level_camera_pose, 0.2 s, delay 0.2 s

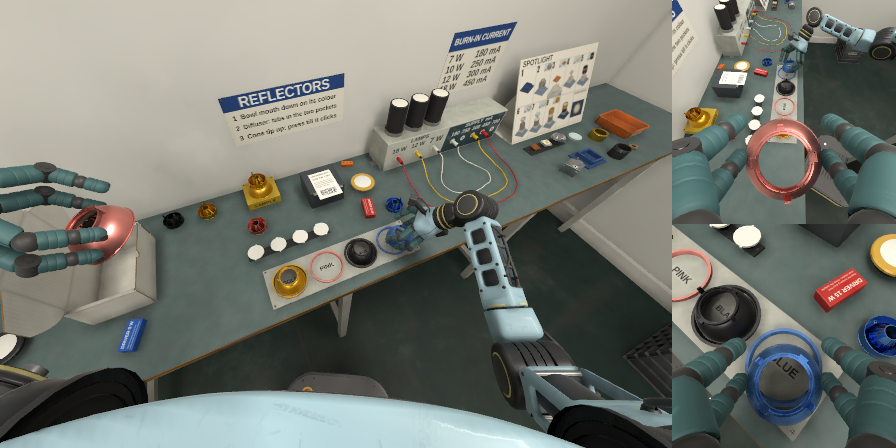R 179 591 394, -55 79 26, 43 0 91, 65, tips 19 -40 131, 19 41 131, -19 41 131, -19 -41 131. L -297 243 179, 70 62 35, 45 0 -89, 64, tips 19 40 131, 19 -40 131, -19 -41 131, -19 41 131. Base. Camera 1456, 0 82 58, 100 0 0
R545648349445579526543500591065t500500500i500500500m500500500r500500500 L426561295570562535545500411064t500500500i500500500m500500500r500500500 B500500500

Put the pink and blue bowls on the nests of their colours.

R540652350445579526543500591065m500459490r500541489 Lm500541489r500459489
